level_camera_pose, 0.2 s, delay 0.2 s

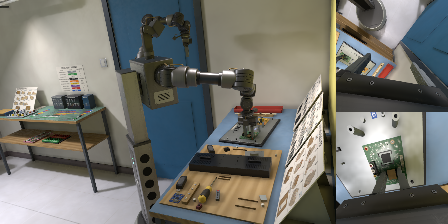R 397 699 1551, 1 100 3, 83 1 -57, 29. L 118 227 2102, 0 100 0, 9 0 100, 110. Base. Camera 738, -4 30 95, 99 15 0
R599675638501600503583501443029 L529557776500600500509500600110 B500500500

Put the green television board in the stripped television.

R599673638501600503583501444036 L530557776
